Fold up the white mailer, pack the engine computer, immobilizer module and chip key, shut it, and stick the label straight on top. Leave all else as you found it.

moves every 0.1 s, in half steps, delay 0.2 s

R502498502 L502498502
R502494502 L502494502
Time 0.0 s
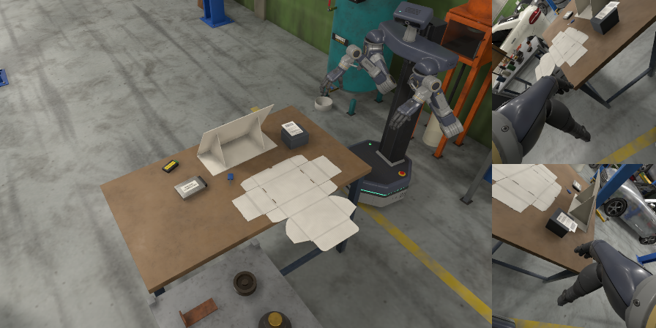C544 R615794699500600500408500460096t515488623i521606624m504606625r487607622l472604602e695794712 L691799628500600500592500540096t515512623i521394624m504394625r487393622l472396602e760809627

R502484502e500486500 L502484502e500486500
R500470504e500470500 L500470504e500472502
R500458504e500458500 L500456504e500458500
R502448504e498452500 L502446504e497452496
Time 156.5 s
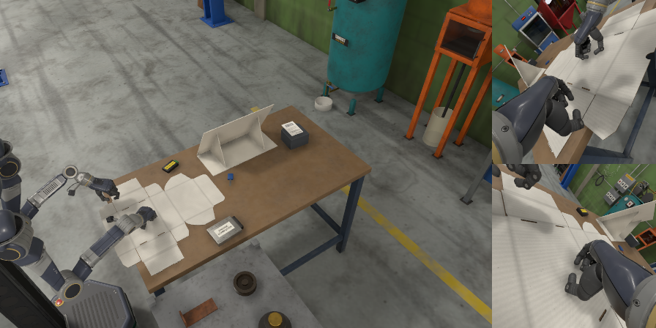C544 R371845512505598519522480596010t518529606i517565608m506543574r490540566l479540560e320813416 L326834539521598499402521505011t518472606i517434608m506456574r490459566l479461560e239812492

Rt499496503 L532476452
L534490450
L534508450
L532524450
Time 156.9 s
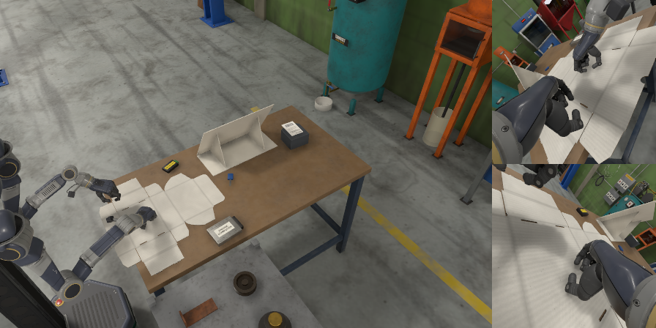C544 R371845512505598519522480596010t517529606i517565608m506543574r490540566l479540560e320813416 L332828528521598499402521505011t518472606i517434608m506456574r490459566l479461560e237812494

L530536453
L525544461
Rt500495503 L518544472
L512538483
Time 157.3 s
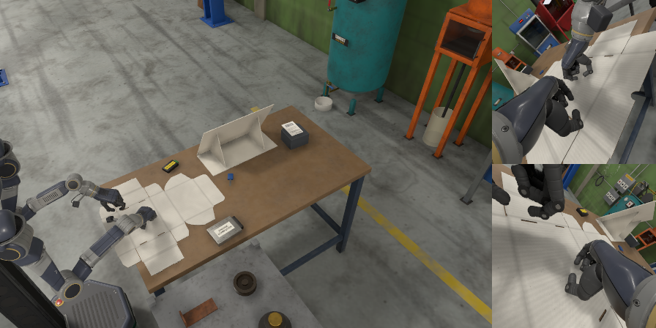C544 R371845512505598519522480596010t517529606i517565608m506543574r490540566l479540560e320813416 L338836518520598499402520505011t518472606i517434608m506456574r490459566l479461560e234811494

L507530489
L505520495
L500490502
R498512498t499495503 L495456509
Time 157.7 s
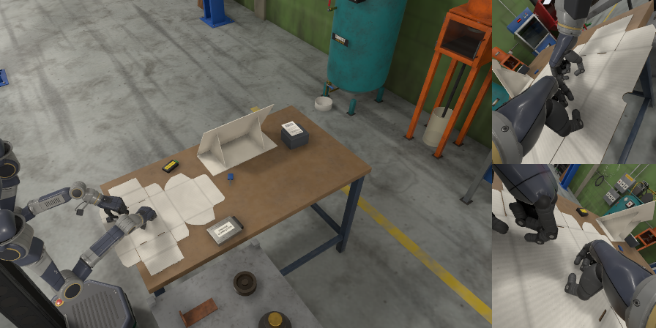C544 R371845513505598519522480596011t518529606i517565608m506543574r490540566l479540560e320813416 L340842516520598499402521505011t518472606i517434608m506456574r490459566l479461560e233811494

R500472496 L487432521
R503428490 L480424532
R508404471t500500499 L468426546
R509412447t501503498 L460438562500502500500
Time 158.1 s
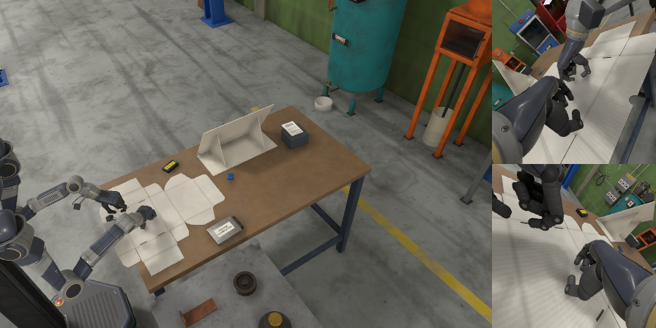C544 R371838512504598520522480596015t517524609i517565608m506543574r490540566l479540560e322813416 L338830520521598499402521505011t518472606i517434608m506456574r490459566l479461560e236812496

R513436423t501504498 L473458569500510500500
R518458405 L491476573500518500500
R521470398 L503484577500522500500
R521472396 L503484571500522500500
